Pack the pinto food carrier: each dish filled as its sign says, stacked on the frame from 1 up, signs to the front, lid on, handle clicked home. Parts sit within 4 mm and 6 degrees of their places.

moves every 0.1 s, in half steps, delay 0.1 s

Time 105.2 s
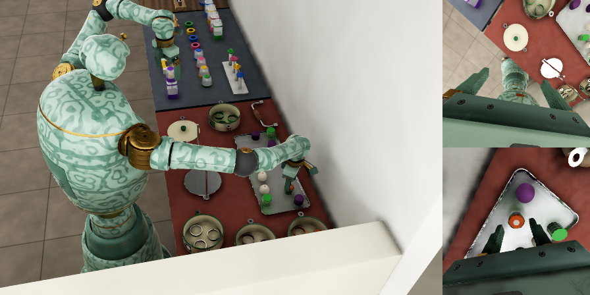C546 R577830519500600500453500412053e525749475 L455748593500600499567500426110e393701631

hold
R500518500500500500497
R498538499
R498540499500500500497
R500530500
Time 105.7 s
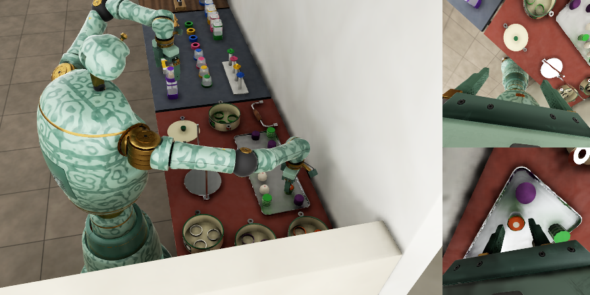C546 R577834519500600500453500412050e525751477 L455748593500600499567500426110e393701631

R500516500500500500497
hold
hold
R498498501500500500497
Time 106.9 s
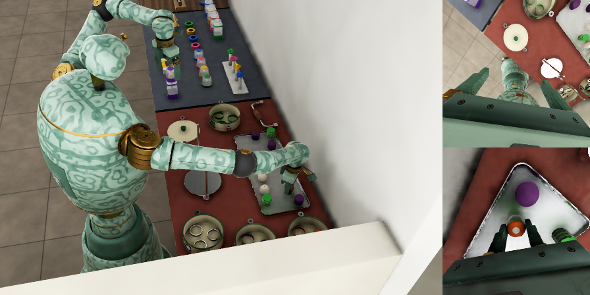C546 R577839519500600501453500412037e524754479 L455748593500600499567500426110e393701631

R500478500
R499454496
R500436475500504500500
R502432453498508499500
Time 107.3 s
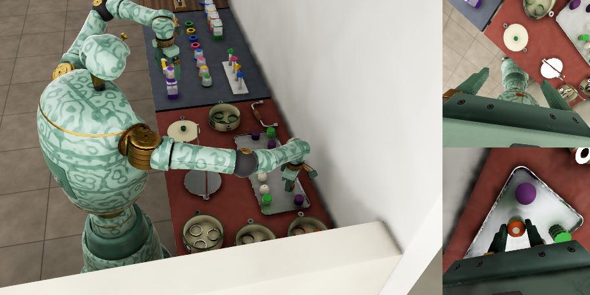C546 R577832519500600501453501412037e525751477 L455748593500600499567500426110e393701631

R507444427500514500500
R507462409500520500500
R508478399499522502500
R510490397499522502500
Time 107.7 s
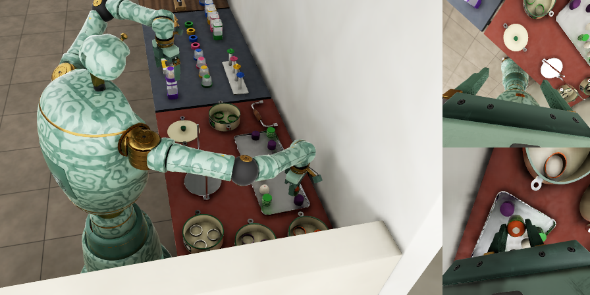C546 R579822502501600500443501418037e524744462 L455748593500600499567500426110e393701631

R510500397500522500500
R508506399500522500500
R508510407498520499500
R508510421498516499500
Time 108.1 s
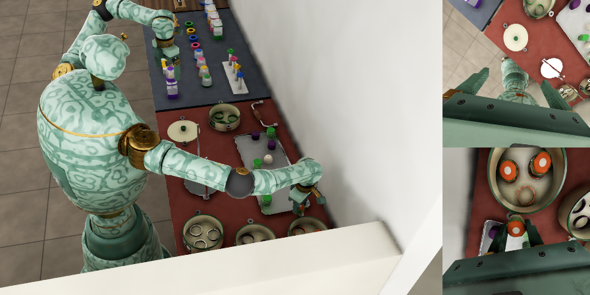C546 R581822481500600500430500428037e520743449 L455748593500600499567500426110e393701631

R504508443500510500500
R503506466
R500502484498502499500
hold
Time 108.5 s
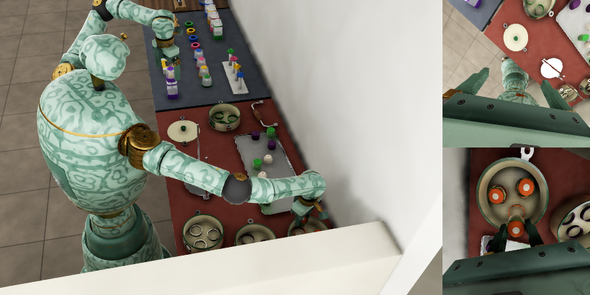C546 R582824470500600500426500433037e518744444 L455748593500600499567500426110e393701631

hold
hold
hold
R500516500
R500534500
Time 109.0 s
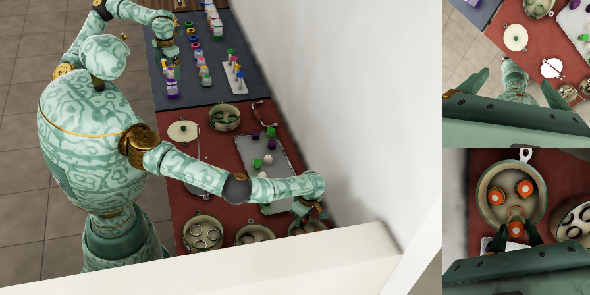C546 R582824470500600499426500433037e518744444 L455748593500600499567500426110e393701631

R501544498
R501544498
R501536498
R501528498
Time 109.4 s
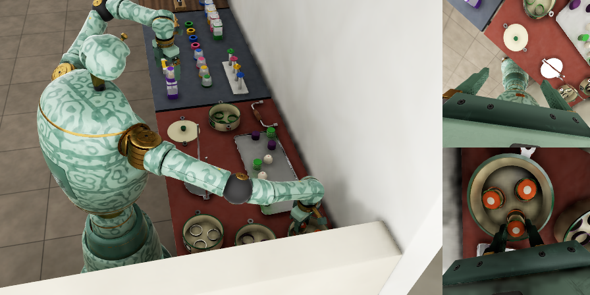C546 R582833469500600499426500433037e519748448 L455748593500600499567500426110e393701631

R500520500
R500516500
R500508500
R498502499502500501509
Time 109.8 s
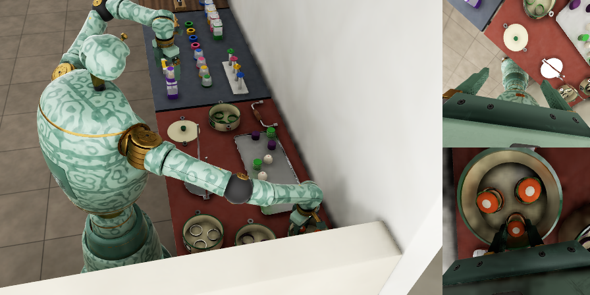C546 R582838469500600499426500433037e520750450 L455748593500600499567500426110e393701631

hold
hold
hold
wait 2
R500480500
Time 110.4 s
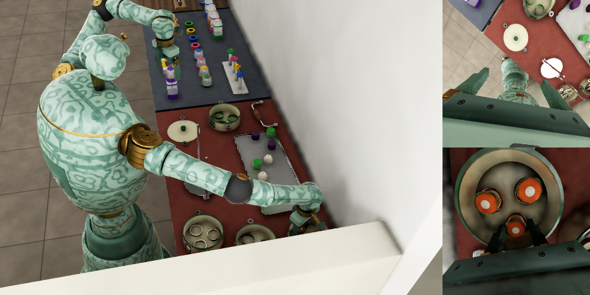C546 R582838469500600500426500433046e520751450 L455748593500600499567500426110e393701631

R498460501500500500507
R489442512
R476436529
R458452549
